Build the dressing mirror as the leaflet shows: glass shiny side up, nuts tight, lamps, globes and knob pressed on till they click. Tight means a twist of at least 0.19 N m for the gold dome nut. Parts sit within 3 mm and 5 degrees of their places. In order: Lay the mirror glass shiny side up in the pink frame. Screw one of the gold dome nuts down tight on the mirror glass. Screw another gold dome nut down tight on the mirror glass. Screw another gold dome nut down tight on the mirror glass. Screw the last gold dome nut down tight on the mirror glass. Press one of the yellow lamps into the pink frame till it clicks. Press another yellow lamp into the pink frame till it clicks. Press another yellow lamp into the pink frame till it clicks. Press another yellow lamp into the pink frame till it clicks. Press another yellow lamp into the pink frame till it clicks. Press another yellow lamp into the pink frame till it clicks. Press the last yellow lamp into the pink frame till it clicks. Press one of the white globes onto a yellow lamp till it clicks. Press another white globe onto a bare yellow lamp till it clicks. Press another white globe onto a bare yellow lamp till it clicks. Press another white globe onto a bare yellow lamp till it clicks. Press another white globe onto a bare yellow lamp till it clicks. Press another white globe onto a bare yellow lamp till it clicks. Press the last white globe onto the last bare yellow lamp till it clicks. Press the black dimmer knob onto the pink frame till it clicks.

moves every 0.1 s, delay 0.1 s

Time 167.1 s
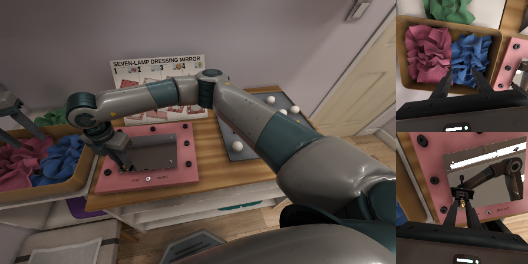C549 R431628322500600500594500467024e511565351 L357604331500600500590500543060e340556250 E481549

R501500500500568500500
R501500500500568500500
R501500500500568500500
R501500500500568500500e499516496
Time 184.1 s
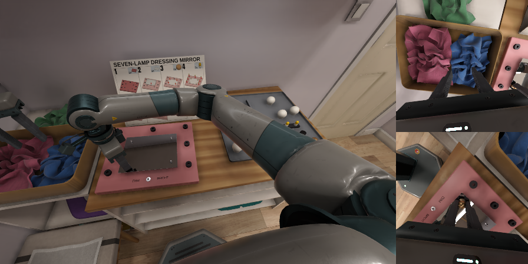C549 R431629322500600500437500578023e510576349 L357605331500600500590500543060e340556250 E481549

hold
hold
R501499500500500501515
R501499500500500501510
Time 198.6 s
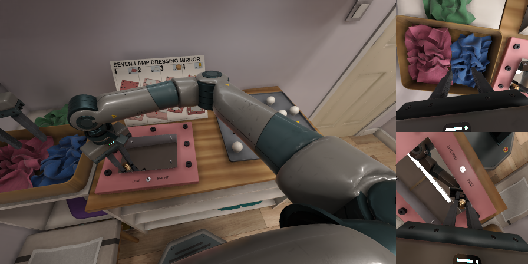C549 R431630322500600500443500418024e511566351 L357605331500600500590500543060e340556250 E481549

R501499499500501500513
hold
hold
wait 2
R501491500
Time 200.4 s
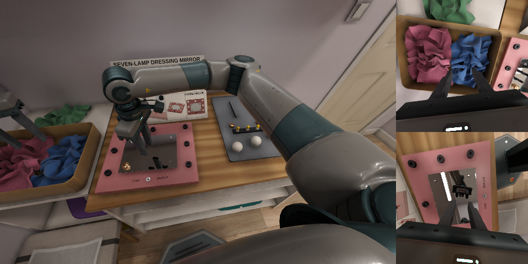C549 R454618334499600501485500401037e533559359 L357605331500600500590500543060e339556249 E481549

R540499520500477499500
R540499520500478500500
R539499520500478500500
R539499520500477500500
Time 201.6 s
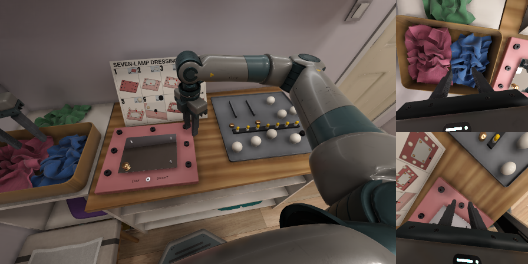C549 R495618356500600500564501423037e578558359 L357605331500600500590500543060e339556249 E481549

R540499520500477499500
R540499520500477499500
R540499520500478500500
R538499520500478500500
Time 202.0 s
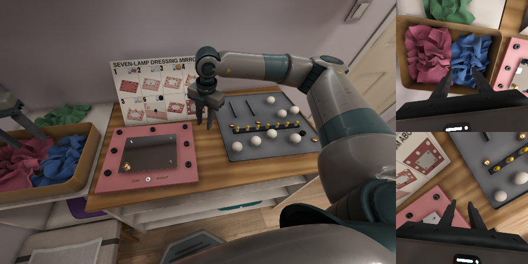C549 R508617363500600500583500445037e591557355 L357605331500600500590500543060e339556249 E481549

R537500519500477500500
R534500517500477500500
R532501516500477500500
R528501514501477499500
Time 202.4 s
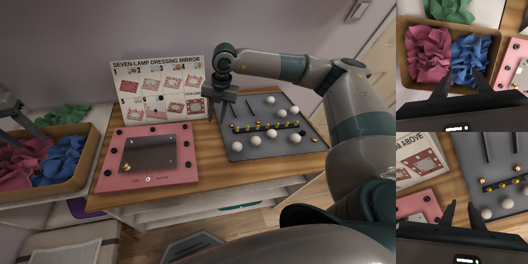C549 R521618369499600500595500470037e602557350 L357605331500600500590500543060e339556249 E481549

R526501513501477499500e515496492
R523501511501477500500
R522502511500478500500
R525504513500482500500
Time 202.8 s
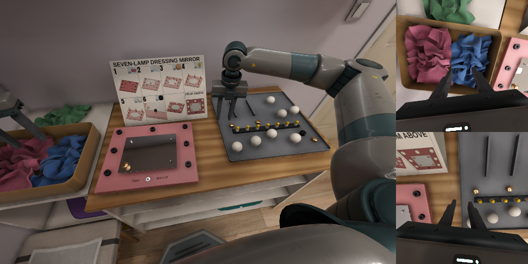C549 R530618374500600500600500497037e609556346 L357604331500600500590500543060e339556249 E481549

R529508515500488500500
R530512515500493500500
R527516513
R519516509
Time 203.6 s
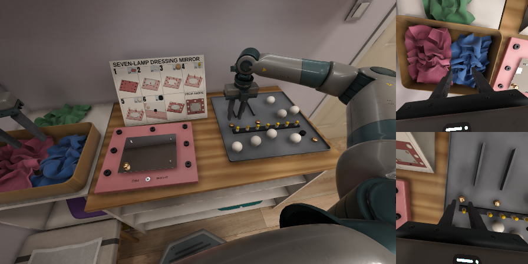C549 R543626381500600500599500513037e618559341 L357604331500600500590500543060e339556249 E481549

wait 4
R499499499
hold
hold
hold
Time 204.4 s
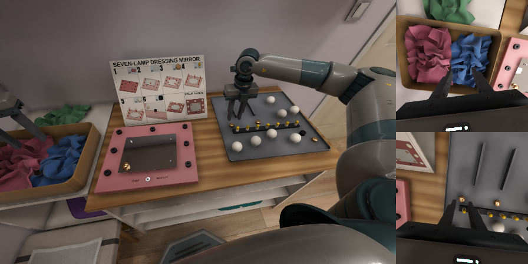C549 R543626381500600500599500512037e618559341 L357604331500600500590500543060e339556249 E481549

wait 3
R500504500
R500510500
R500518500
R500522500
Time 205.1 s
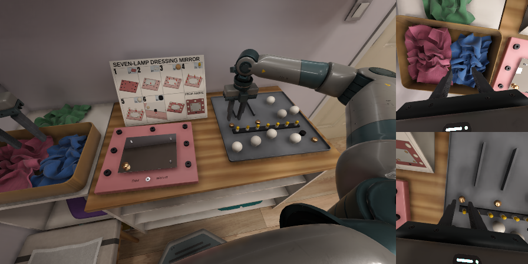C549 R543627381500600500599500512037e617559341 L357604331500600500590500543060e339556249 E481549

R500523500
R500522500
R500516500
R501511499
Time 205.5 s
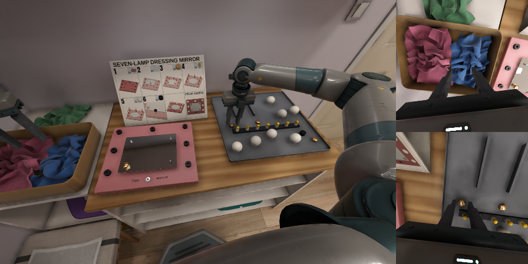C549 R542635382500600500599500512037e617563341 L357604331500600500590500543060e339556249 E481549

R500505499501500500500
hold
hold
R500499499500500500463
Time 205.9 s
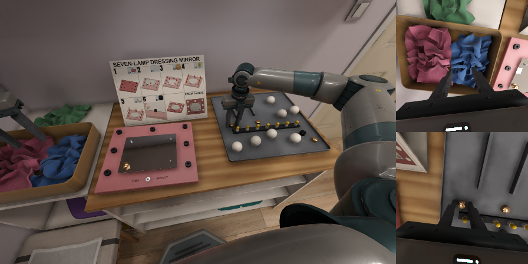C549 R542638382500600500599500512037e617564341 L357604331500600500590500543060e339556249 E481549

hold
R501499499
hold
hold
hold
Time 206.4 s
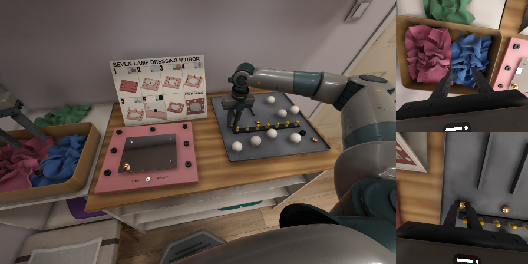C549 R542638382500600500599500512023e617564341 L357604331500600500590500543060e339556249 E481549

R500492499
R500483499
R497467499e497485504
R494457497e496482505
R485458495500497500500e490481509
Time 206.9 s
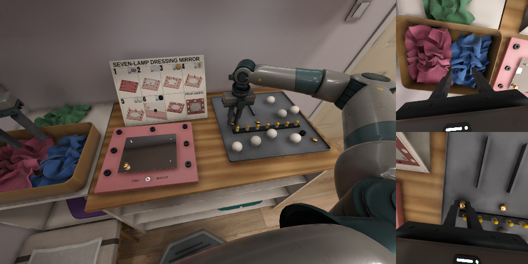C549 R542634382500600500599500512023e617562341 L357604331500600500590500543060e339556249 E481549

R476467492500493500500e482489513
R463480489500488500500e473493518
R453489486500485500500e463500522
R445496484500482500500e457500524
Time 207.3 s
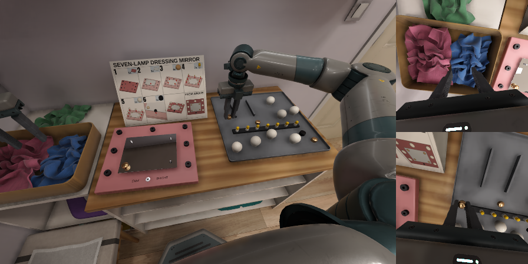C549 R534622380500600501598500519023e612557345 L357605331500600500590500543060e339556249 E481549

R440498483500481500500e452502524
R438499482500481500500
R438499482500481500500
R438499482500481501500
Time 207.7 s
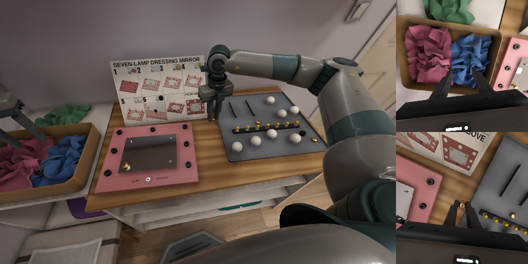C549 R514621374500600500591500541023e596558353 L357605331500600500590500543060e339556249 E481549

R438499482500481501500
R437499482500481501500
R438499482500482500500
R438499482500482501500
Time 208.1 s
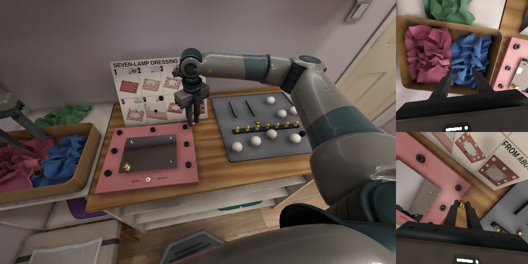C549 R492621368500600500579500561023e576559359 L357605330500600500590500543060e339556249 E481549

R438498482500481501500
R438499483501481501500
R438499483501481501500
R440499483501481501500
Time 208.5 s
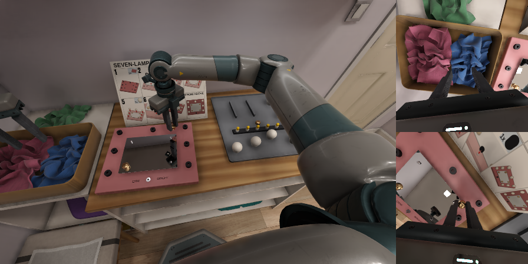C549 R470621363500600500564500577023e555559361 L357605330500600500590500543060e339556249 E481549

R442499483500481501500
R448500484500480501500
R453500486500480501500
R458501488501482501500
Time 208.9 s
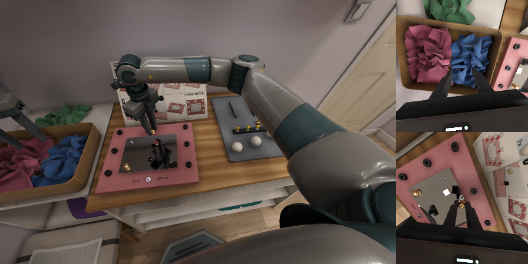C549 R449621357500600499544500590023e534558359 L357605331500600500590500543060e340556249 E481549

R462501489501485501500
R465503490501491500500
R469504491
R477506493
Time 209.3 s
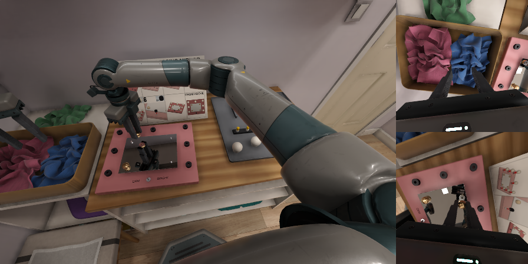C549 R435622353500600500526500597023e520558355 L357605331500600500590500543060e340556249 E481549

R486506495
R495504497500500501500
hold
hold
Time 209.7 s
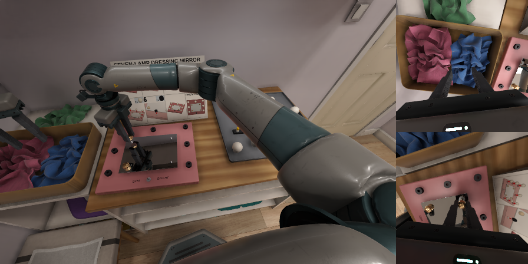C549 R428625352500600500525500597023e513559353 L357605331500600500590500543060e340556249 E481549

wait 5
R502498500
hold
hold
hold
R501499499
hold
hold
R501503499
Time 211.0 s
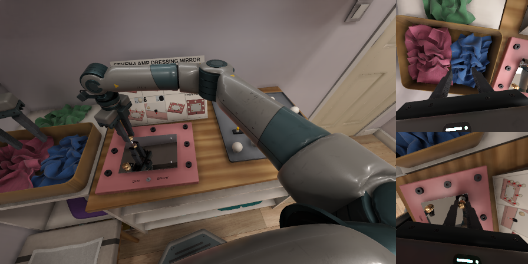C549 R428625352500600500525500597023e513559353 L357605331500600500590500543060e340556249 E481549

R501508499
R501510499
R501509499
R502507499
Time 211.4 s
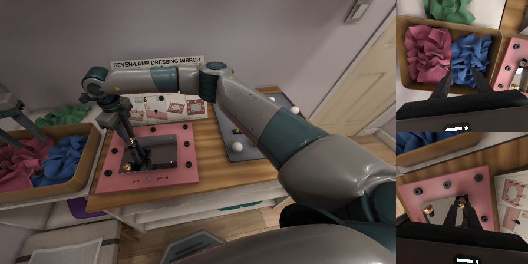C549 R428628352500600500525500597023e513560353 L357605331500600500590500543060e340556249 E481549

R502505499
hold
R501501499
hold
hold
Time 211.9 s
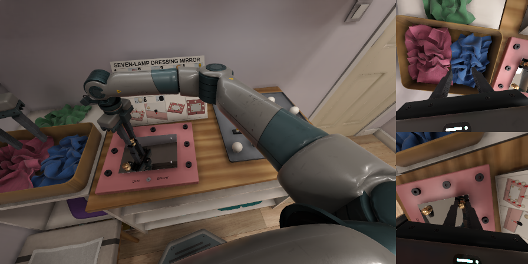C549 R428629352500600500525500597023e513562353 L357605331500600500590500543060e340556249 E481549

R501501499500522500500
R501501499500545500500
R501501499500561500500
R501501499500566500500
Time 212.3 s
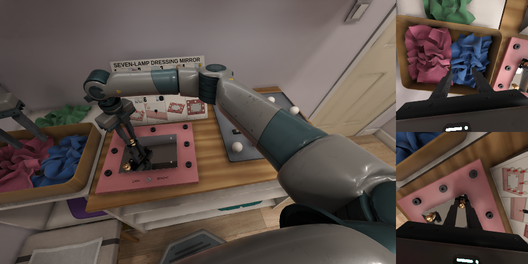C549 R428629352500600500554500584023e513562353 L357605331500600500590500543060e339556249 E481549

R501501499500567500500
R501501499500567500500
R501501499500567500500
R501501499500567500500
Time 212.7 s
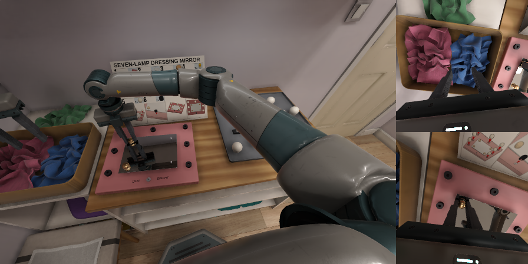C549 R428629352500600500598500519023e513564352 L357605331500600500590500543060e339556249 E481549

R501501499500568500500
R501501499500568500500e499511498
R501501499500567500500
R501501499500567500500
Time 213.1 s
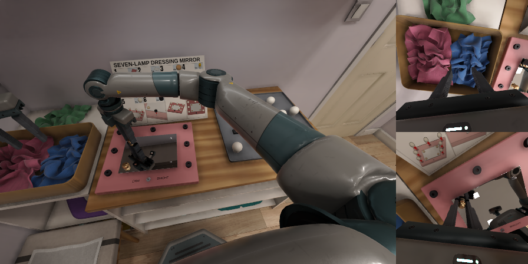C549 R428629352500600500581500442023e513565352 L357605331500600500590500543060e339556250 E481549

R501501499500567500500
R501501499500568500500e496513496
R500501499500568500500
R500501499500568500500
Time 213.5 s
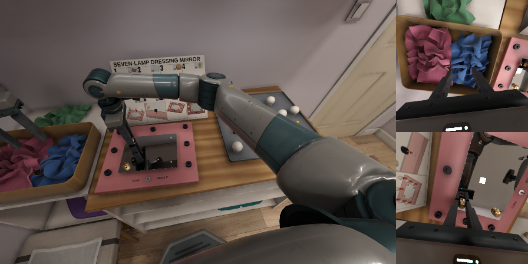C549 R428629352500600500514500401023e513568352 L357604331500600500590500543060e340556250 E481549

R500501499500567501500
R501501500501567501500
R501501500500567501500
R501501500500568500500
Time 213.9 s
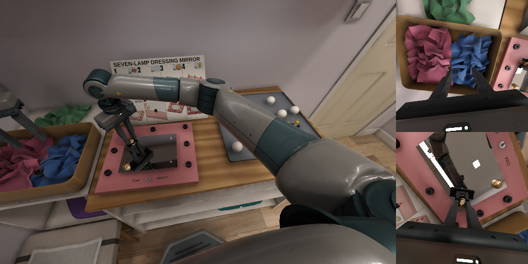C549 R428629352500600500438500422023e512572351 L357605331500600500590500543060e339556250 E481549

R501501500500568500500e495515494
R501501500500568500500
R501501500500567500500
R501501500500567500500
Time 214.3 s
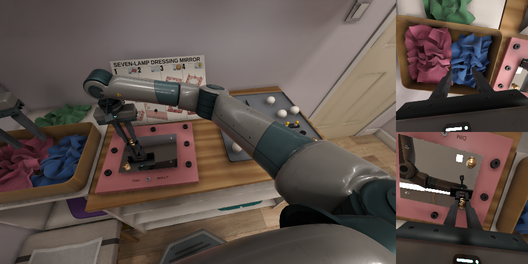C549 R428629352500600500400500492023e512576349 L357605331500600500590500543060e340556250 E481549

R501501500500567500500
R501501500500568500500
R501501500500568500500e494518491
R501501500500564500500
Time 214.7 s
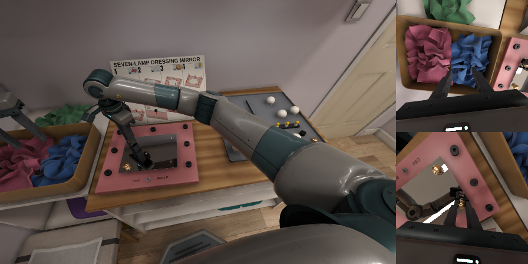C549 R428629352500600500426500567023e511581348 L357605331500600500590500543060e340556250 E481549

R501501500500545500500
hold
R501501500500508500500
hold
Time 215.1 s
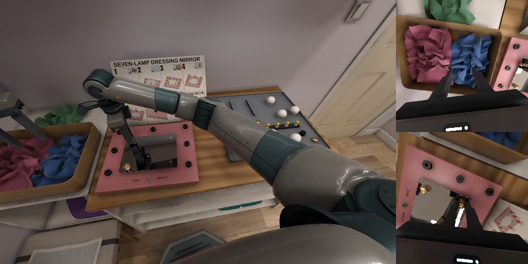C549 R428629352500600500466500594023e510585345 L357605331500600500590500543060e340556250 E481549

hold
R501501500500501500515
R501501500500500500510
R501500499
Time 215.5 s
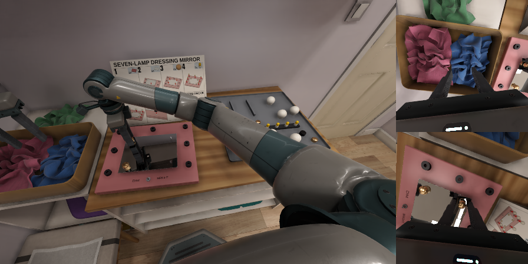C549 R428629352500600500467500594037e510585345 L357605331500600500590500543060e340556250 E481549

hold
R501498498501499500500
R501498499500493500500e501492503
R501498499500483500500e504482508
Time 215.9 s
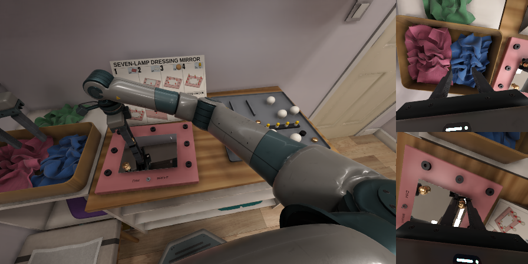C549 R428629351500600500466500594033e509585345 L357605331500600500590500543060e340556250 E481549

R502497500500465500500e507470513
R502498500500450500500e508461515
R502498500500440500500
R501498499499437500500
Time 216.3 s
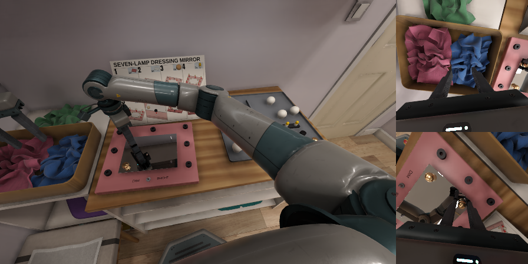C549 R428629352501600501429500570033e512577349 L357605331500600500590500543060e340556249 E481549

R502499499499436500500
R501499500499435501500
R502499500500435501500
R501498500500435501500
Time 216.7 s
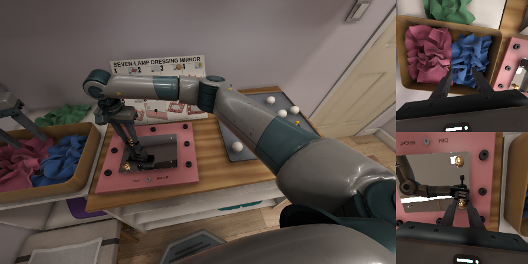C549 R428629352500600500400500499033e513570351 L357605331500600500590500543060e340556249 E481549

R501498499500435500500
R501499499500435500500
R501499499500435500500
R502499499500435500500
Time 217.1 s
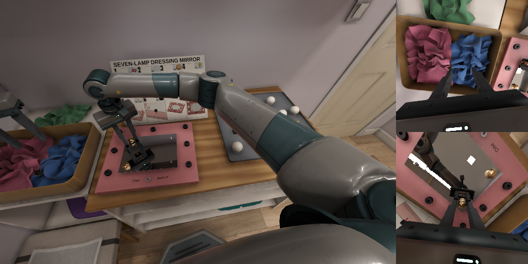C549 R428629352500600500431500428033e513567352 L357605331500600500590500543060e340556249 E481549

R501499499500435500500
R501499499500435500500
R501499499500435500500
R501499499500435500500
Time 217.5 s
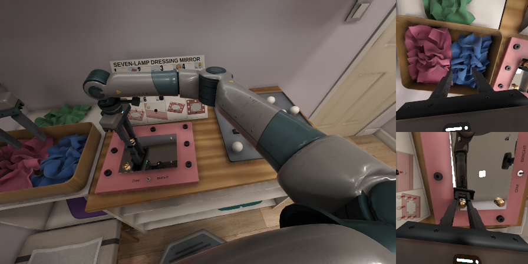C549 R428629351500600501503501400033e513564352 L357605331500600500590500543060e340556249 E481549

R501499500500435500500
R501499499500435500500
R502499499500435500500
R501498499499435500500
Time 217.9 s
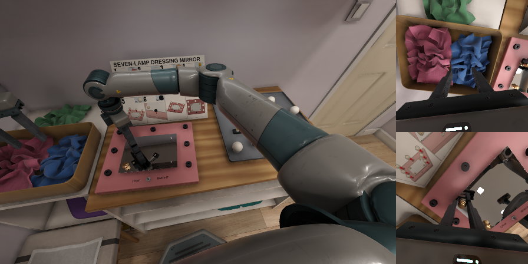C549 R428629351500600501573500432033e513562353 L357605331500600500590500543060e340556249 E481549

R501498500500435500500
R501499500500435500500
R502499499500435500500
R502499499500436500500
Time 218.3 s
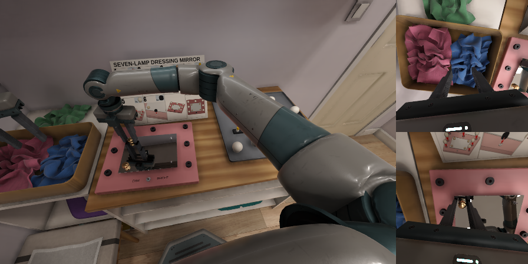C549 R428629352500600500600500504033e513560353 L357605331500600500590500543060e340556249 E481549

R501499499500436500500
R501499499500435500500
R501499500500435500500
R501499500500439500500
